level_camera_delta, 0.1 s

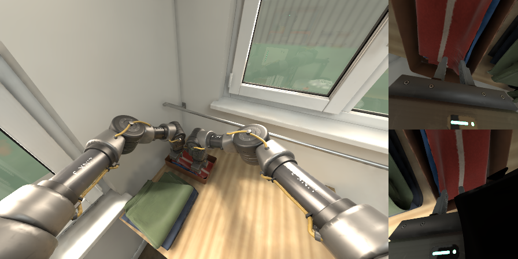R 38 672 455, 9 98 17, 47 -19 86, 27. L -97 675 538, -2 97 23, -48 19 -86, 28. Base. Head 3 39. Camera 744, 0 63 78, 100 0 0

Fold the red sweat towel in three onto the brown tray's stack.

R500475498501500500505 L499473497501499500504 B500500500
